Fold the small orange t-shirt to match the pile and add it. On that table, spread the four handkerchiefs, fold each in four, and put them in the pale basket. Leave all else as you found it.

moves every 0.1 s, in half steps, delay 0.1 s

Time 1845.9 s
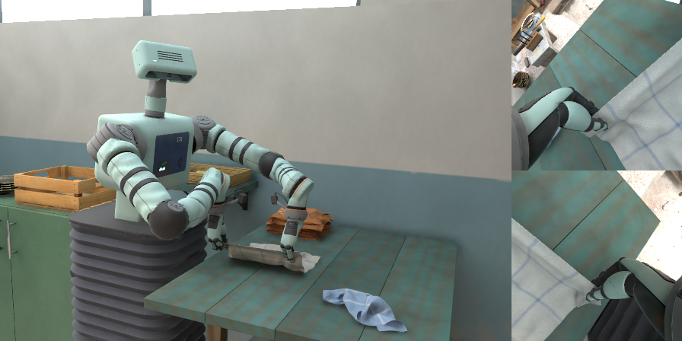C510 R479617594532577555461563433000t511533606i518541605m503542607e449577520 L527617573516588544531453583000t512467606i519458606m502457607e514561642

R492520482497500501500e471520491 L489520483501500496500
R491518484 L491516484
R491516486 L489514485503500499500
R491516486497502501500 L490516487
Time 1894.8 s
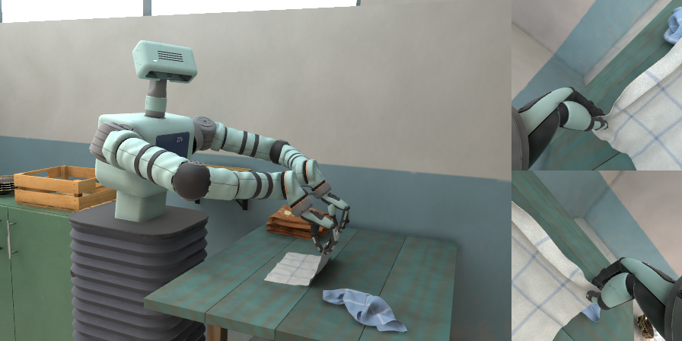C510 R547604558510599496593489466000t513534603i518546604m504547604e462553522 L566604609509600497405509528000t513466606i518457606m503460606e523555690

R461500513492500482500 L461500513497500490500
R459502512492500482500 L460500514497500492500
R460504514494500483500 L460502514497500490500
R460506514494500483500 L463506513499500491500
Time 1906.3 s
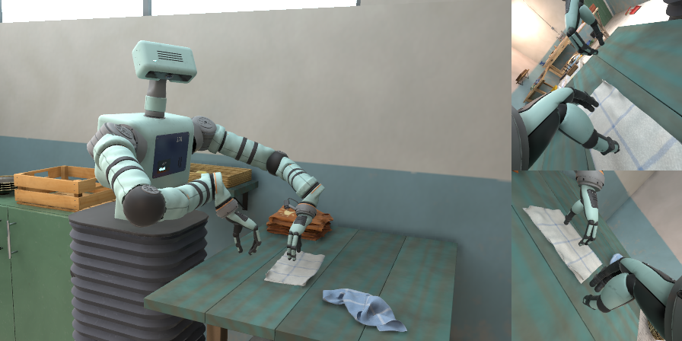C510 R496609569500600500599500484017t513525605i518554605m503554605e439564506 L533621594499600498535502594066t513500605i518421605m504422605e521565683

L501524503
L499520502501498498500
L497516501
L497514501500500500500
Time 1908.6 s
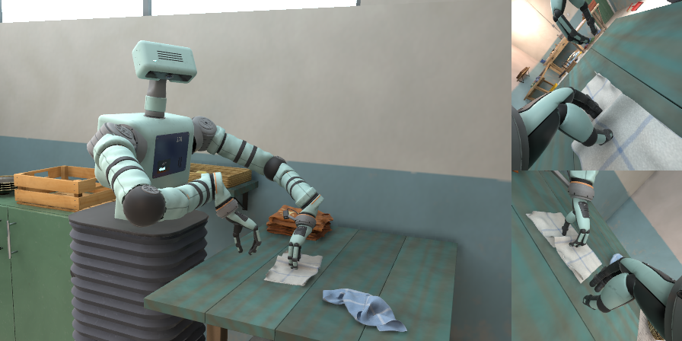C510 R496609569500600500599500484017t513525605i518554605m503554605e439564506 L533628594499600498534502594029t513483604i517442604m504441605e519569682

L498498499m500502500
hold
Lt500501500
L497498501
hold
Li500500501
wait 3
L498498499
L497498497t500503501i500496500m500496501
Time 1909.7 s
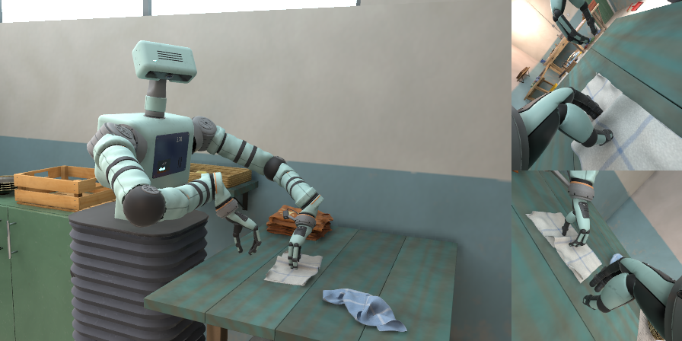C510 R496609569500600500599500484017t513525605i518554605m503554605e439564506 L533628594499600498534502594029t513484604i517443605m504442605e519569682

L496498494497500501500t500508501i500488501m500489501
L494498493t500511500i500484500m500485500
L496498494t500510500m500488500
L496498494498500499500t500509499
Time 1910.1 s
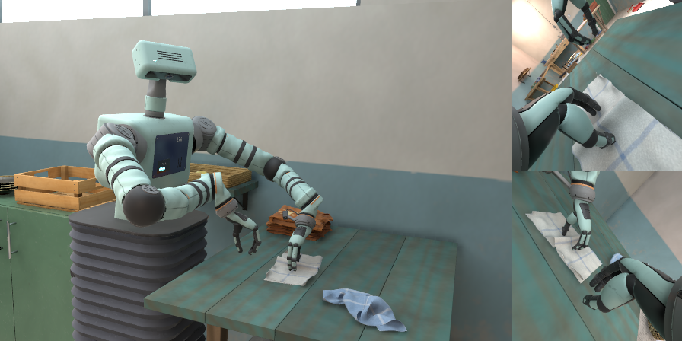C510 R496609569500600500599500484017t513525605i518554605m503554605e439564506 L533628592499600498534503594053t513493605i517428606m504428605e519569681

L496498494t500507500
L495498496497500501500i500499500
L496498499t500503500
hold
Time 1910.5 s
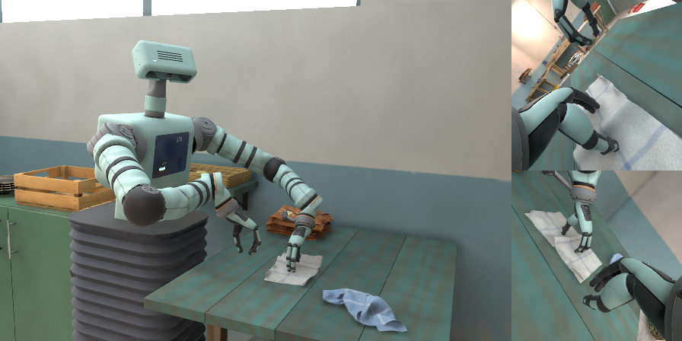C510 R496609569500600500599500484017t513525605i518554605m503554605e439564506 L532628591499600496534504594061t512499604i517426606m504426606e519570680

Lt500500499
Lt500499500
hold
Lt500498500
Lt500498500
L498500499501500498500t500497500
L498500499503500499500
L498500499504500500500
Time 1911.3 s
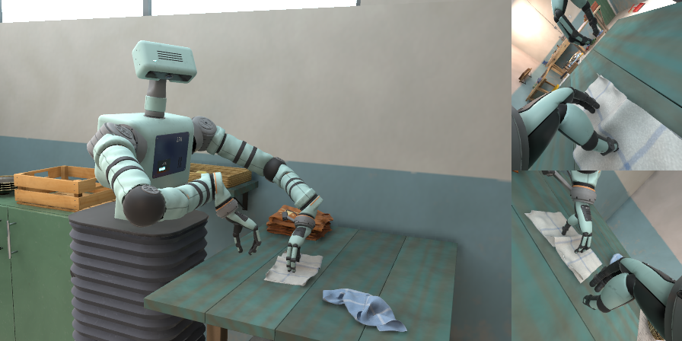C510 R496609569500600500599500484017t513525605i518554605m503554605e439564506 L532628591499600497534503594060t513498604i517426606m504426606e519570680

L498500499505500498500t500497501
L497500501
hold
hold
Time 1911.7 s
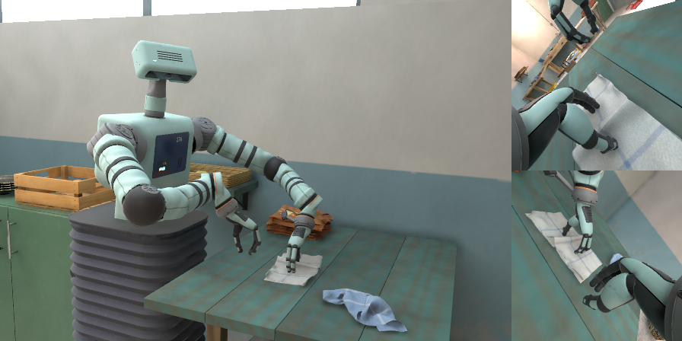C510 R496609569500600500599500484017t513525605i518554605m503554605e439564506 L532628591500600500534500594058t512496605i517426606m504426605e519569679

Lm500499500
Lt500498500i500501500m500501500
L500500504t501494500i500504500m500503500
L500500506t501493500i500505500
L500500506t501493500i500505500m500504500
L502500507t500493500i500505500m500504500
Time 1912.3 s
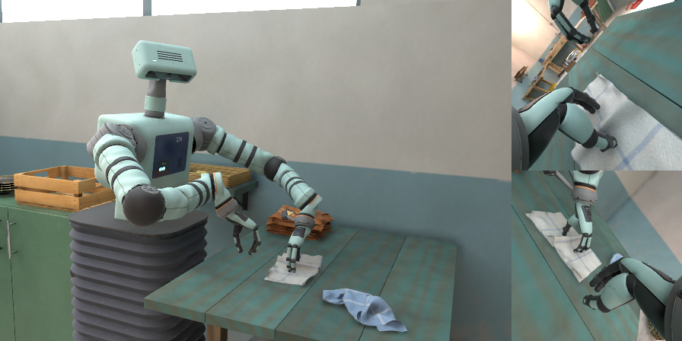C510 R496609569500600500599500484017t513525605i518554605m503554605e439564506 L532628592500600500534500594052t513492605i517429606m504428605e519569680

L502502507t500493500i500505500m500504500
L500502506t500493499i500505499m500505499
L500502506t500493499i500505500m500505500
L500502506t500493499i500505500m500505500
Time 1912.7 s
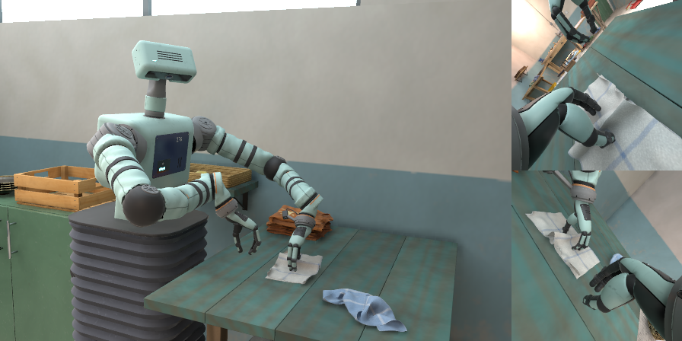C510 R496609569500600500599500484017t513525605i518554605m503554605e439564506 L533628593500600500534500594040t513486605i517435605m504433605e519569681

Lt500494499i500505500m500504500
L499500504t500494499i500506499m500505499
Lt500497500m500504500
Lt500499500i500502500
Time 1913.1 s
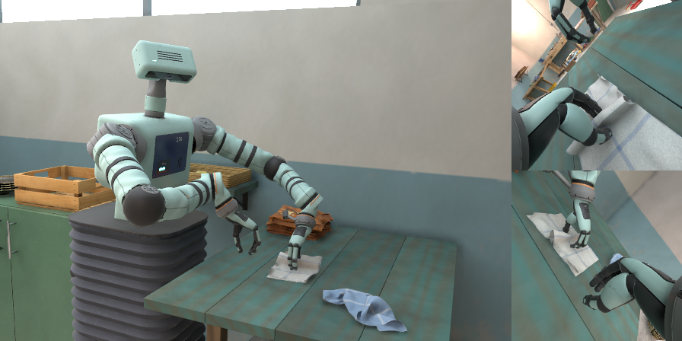C510 R496609569500600500599500484017t513525605i518554605m503554605e439564506 L533628593500600500534500594028t513479603i517440605m504439604e519569681

Lt500501501
hold
Lm500501500
Lt500498500i500503500m500503500
Lt500494498i500506499m500504499
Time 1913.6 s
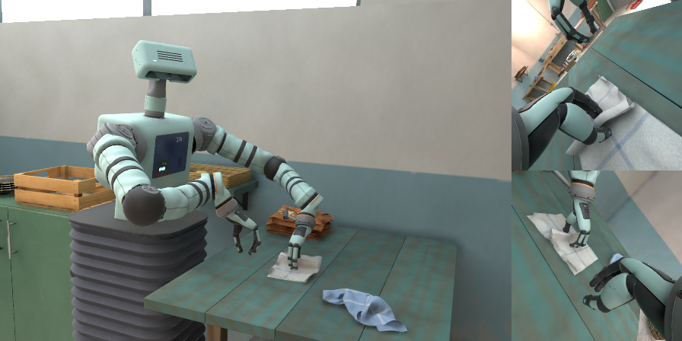C510 R496609569500600500599500484017t513525605i518554605m503554605e439564506 L533628593500600500534500594026t513479604i517441605m504441605e519569681

Lt500493498i500506499m500504499
Lt500493499i500505499
L497500501497500501500m500502500
Lt500497500i500503500
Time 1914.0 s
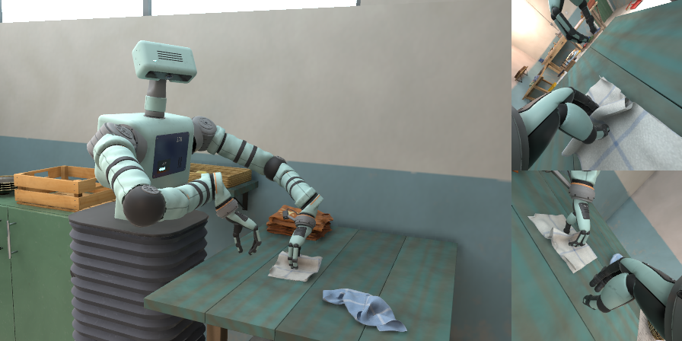C510 R496609569500600500599500484017t513525605i518554605m503554605e439564506 L533628593500600500534500594014t513472603i517447604m504445604e519569682

Lt500497500m500502501
Li500503499m500503500
Lt501497500
Li500503500m500503500
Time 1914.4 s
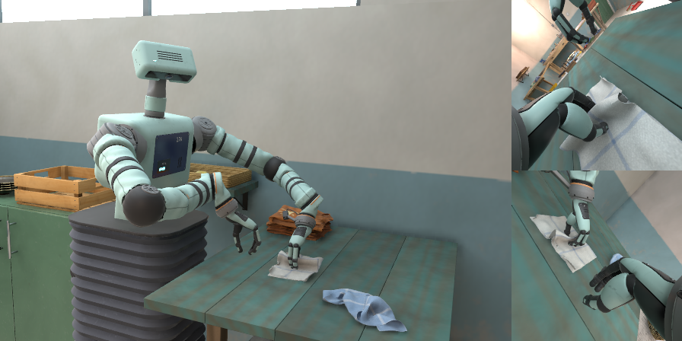C510 R496609569500600500599500484017t513525605i518554605m503554605e439564506 L533629593500600499534501594009t513469603i517449604m504448604e519569682

Lt500498499i500502500
Lt500498499i500503500m500502500
Lt500497500m500502500
Lt500498500
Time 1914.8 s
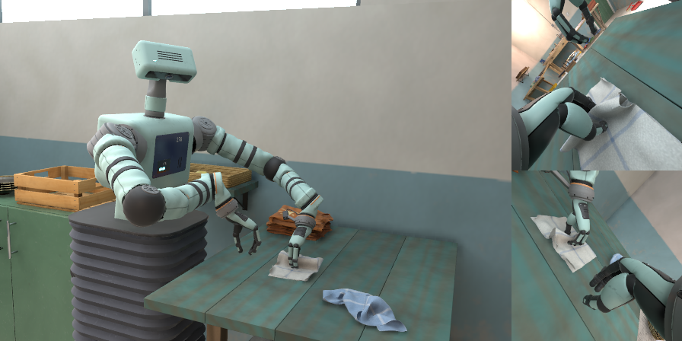C510 R496609569500600500599500484017t513525605i518554605m503554605e439564506 L533629593500600499534501594004t513468602i517452604m504451604e519569682

L499498502t500497500i500502500
Lt500497499i500503500m500502500
hold
Lt500496499i500503499m500502500
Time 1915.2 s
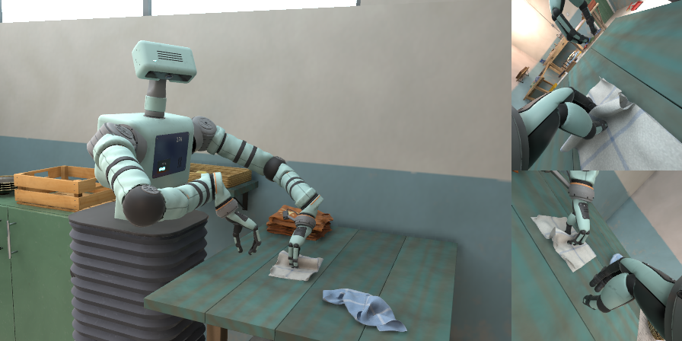C510 R496609569500600500599500484017t513525605i518554605m503554605e439564506 L533628594500600499534501594002t513467603i517453604m504452604e519569682

Li500503499
Lm500502499
hold
Lt500496499
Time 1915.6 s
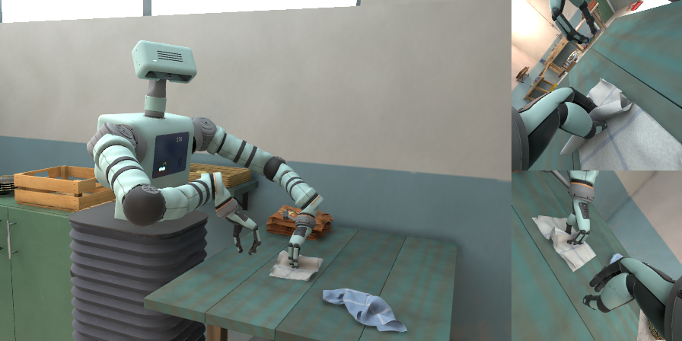C510 R496609569500600500599500484017t513525605i518554605m503554605e439564506 L533628594500600499534501594000t513466603i517454604m504453604e519569682

Lm500502500
Li500503499
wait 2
L497494501i500504499
L499490502
L500482500m500502499
L499476502t500495498
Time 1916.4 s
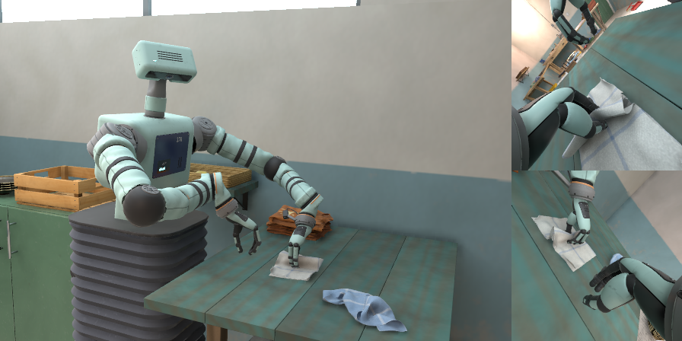C510 R496609569500600500599500484017t513525605i518554605m503554605e439564506 L533627594500600499534501594000t513467603i518454604m504453605e519568682

L499476502
L497476501
L497476501503500499500
L499476502
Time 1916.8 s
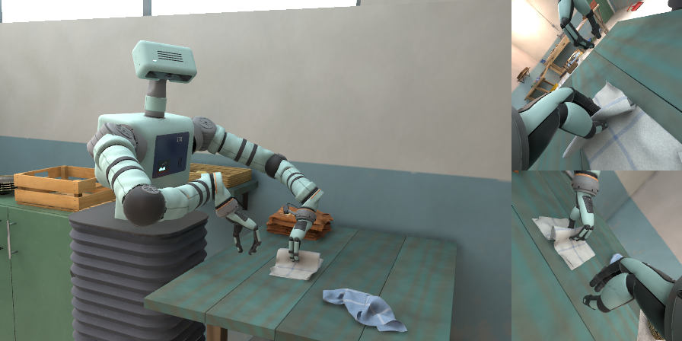C510 R496609569500600500599500484017t513525605i518554605m503554605e439564506 L533623594500600499534501594000t513466603i518454604m504454605e520565683

L499476502e507482498
L499476502
L497480501
L497484501
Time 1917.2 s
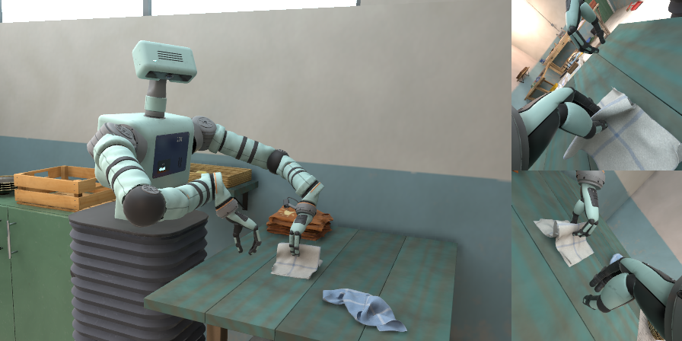C510 R496609569500600500599500484017t513525605i518554605m503554605e439564506 L534618594500600500534500594000t513467603i518454604m504454604e522562683

hold
hold
hold
R498496499 L499488502502500501500
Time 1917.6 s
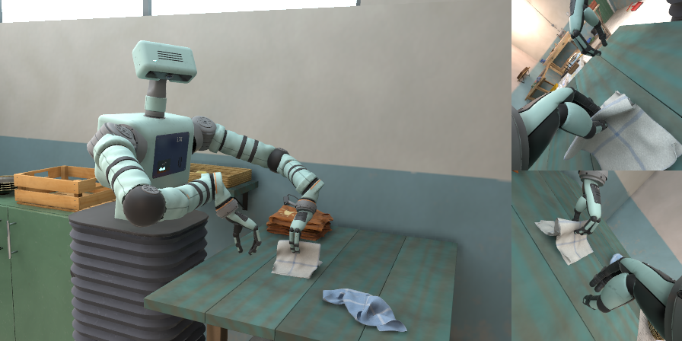C510 R496609569500600500599500484017t513525605i518554605m503554605e439564506 L534617594500600500534500594000t513467603i518454604m504454604e522562683

R497494497 L501478503503502499500
R494494493 L500468504503502497500
R493494491 L501460509505502498500
R494494489 L504460512504502500500
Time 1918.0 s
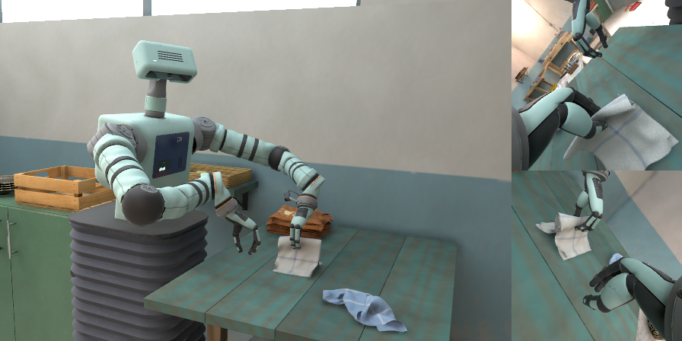C510 R496609568500600500599500484017t513525605i518554605m503554605e438563505 L534612595501600502535497594000t513467603i518454604m504454604e523557684

R492492488 L505462515504502500500
R491492486 L508462518507504498500
R491494484 L510464523508504497500
R490494481 L513464527508504495500
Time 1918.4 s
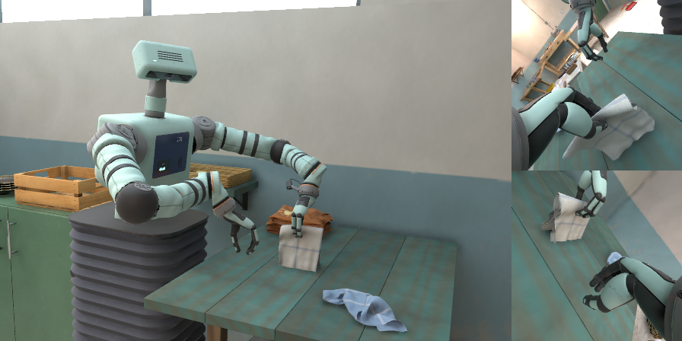C510 R494608565500600500599500484017t513525605i518554605m503554605e434561502 L536604599503600507537493593000t513466603i518454604m504454604e524551686

R488492480 L516466532510506495500
R489492485 L515472527510506495500
R492494488 L511480521510504495500
R497496492 L505492510512502496500
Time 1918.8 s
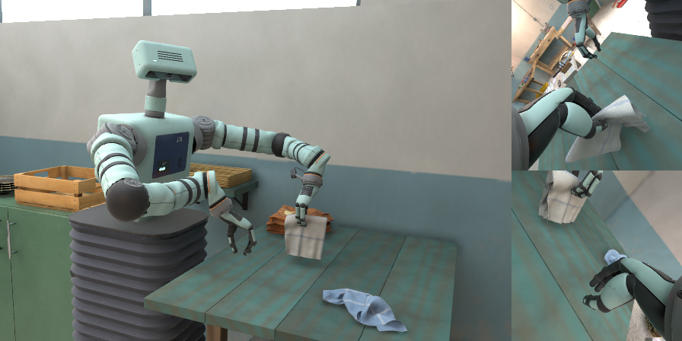C510 R492607561500600500599500484017t513525605i518554605m503554605e430559500 L540598605507599514540485590000t513467603i518454604m504454604e525546687

L498504499513500494500
R498498499 L495516492513500494500
R497498501 L492524488513500494500
L491526486513500494500
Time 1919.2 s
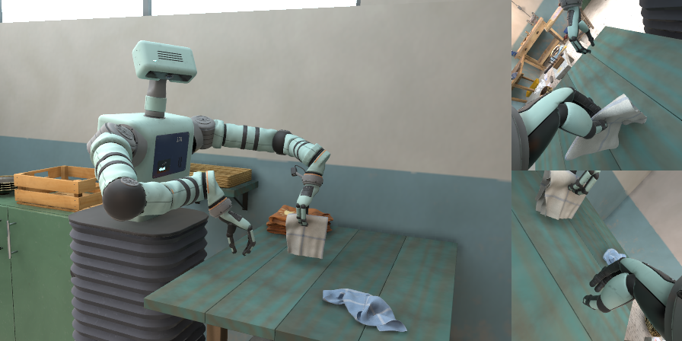C510 R492607560500600500599500484017t513525605i518554605m503554605e430559500 L540600605510597523540475588000t513466603i518454604m504454604e526545682

L489524483511500494500
L488522480511500494500
L486520480510500495500
L485520477508500497500
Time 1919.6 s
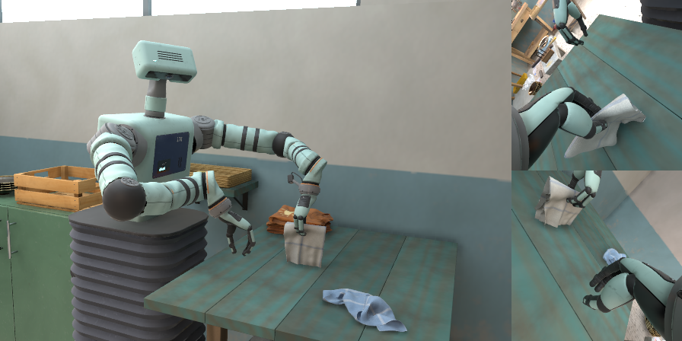C510 R492607560500600500599500484017t513525605i518554605m503554605e430559500 L538606601514594532539465585000t513466603i518454604m504454604e526546674

L487520473508500495500
L487520473508500495500
L484520475508500495500
L486520475506500496500
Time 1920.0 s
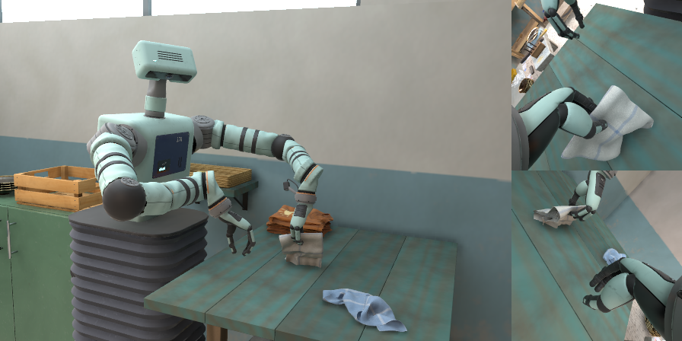C510 R492607560500600500599500484017t513525605i518554605m503554605e430559500 L536611595517591539537458583000t513466603i518454604m504454604e525548665

L487520478505500498500
L488522480505502498500
L489522479503500497500
L487520478503500497500
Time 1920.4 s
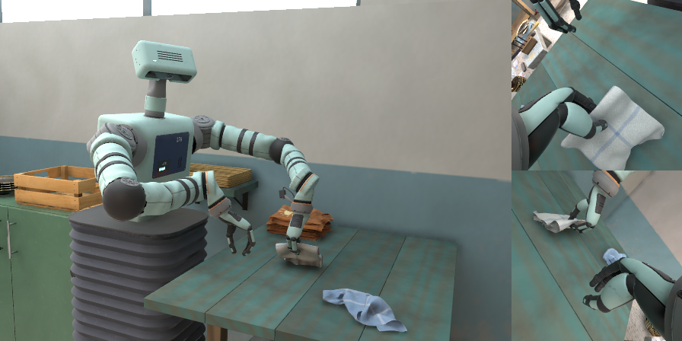C510 R492607560500600500599500484017t513525605i518554605m503554605e430559500 L533617590519588543537453580000t513466603i518454604m504454604e523551657

L488520480503500497500
L489518483503500497500
L489516485
L491514486501500498500
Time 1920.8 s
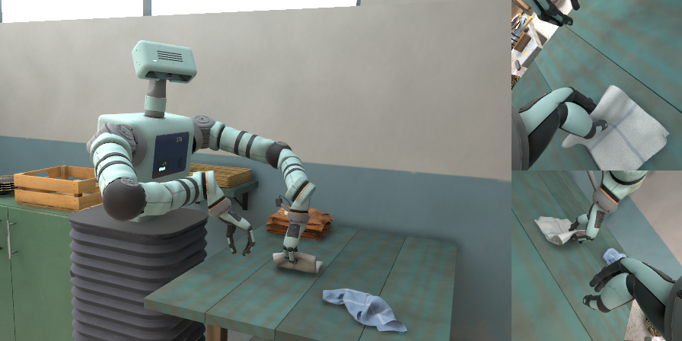C510 R492607560500600500599500484017t513525605i518554605m503554605e430559500 L531622585520587546536450579000t513466603i518454604m504454604e520554651

L492512488
L493510491
L496506494
hold
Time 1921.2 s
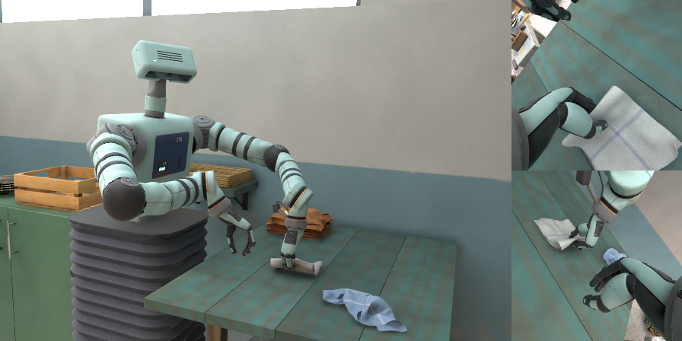C510 R492607560500600500599500484017t513525605i518554605m503554605e430559500 L530625582521586546536450579000t513466603i518454604m504454604e519555648

hold
hold
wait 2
R500496504
L499496504
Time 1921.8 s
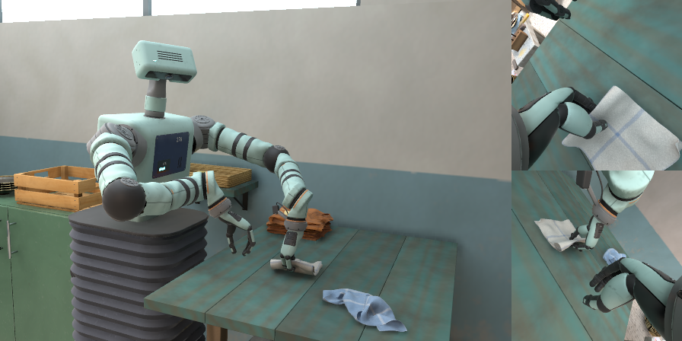C510 R492607560500600500599500484017t513525605i518554605m503554605e430559500 L530625582521586546536450579000t513466603i518454604m504454604e519555648

hold
hold
hold
R501494498 L499492504497500501500
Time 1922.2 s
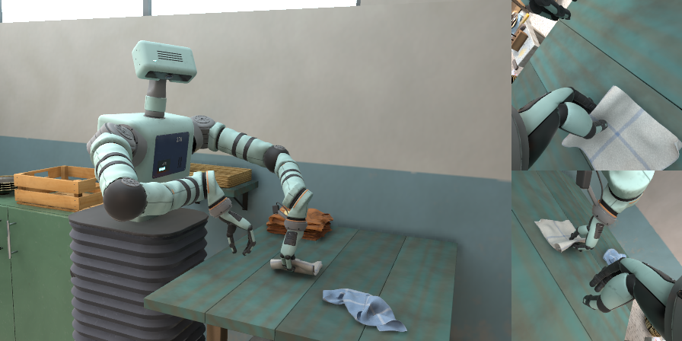C510 R492607560500600500599500484017t513525605i518554605m503554605e430559500 L530625582521586546536450579000t513466603i518454604m504454604e519555648

R504492491500498500500 L500484506495500502500
R508490486500494500500 L502476511492500503500
R509488482500494500500 L505470515490500505500
R512486481498494499500 L506468517487500506500
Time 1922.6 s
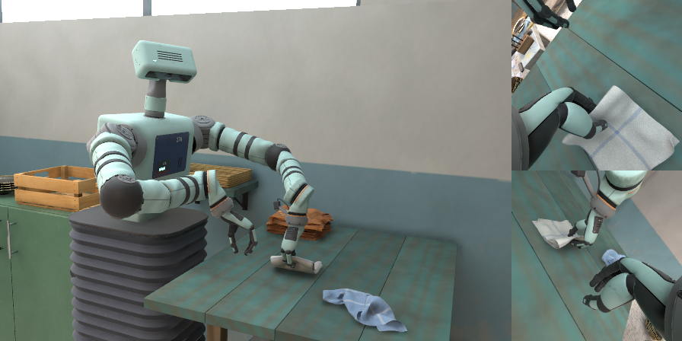C510 R494605557500600500599500487017t513525605i518554605m503554605e428556498 L530621583519589541537455582000t513466603i518454604m504454604e521554653

R512486479498494499500 L505468519487500506500e513486537
R512488479500494500500 L507468520489500506500
R512488481500492500500 L508468523489500506500
R512488479500492500500 L509468527487500506500
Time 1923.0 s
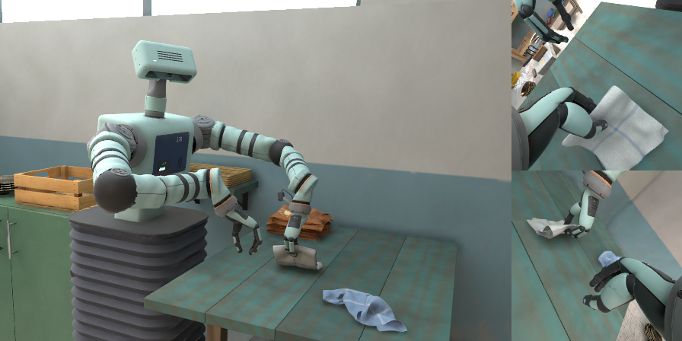C510 R497603552500600500600500493017t513525605i518554605m503554605e426553496 L532614587515594532539465585000t513466603i518454604m504454604e524551663

R514488480501494498500 L511466528487500506500
R514488480501494498500 L513466528489500506500
R512488479500494500500 L511466528489500506500
R514488480500494500500 L510460525489498506500
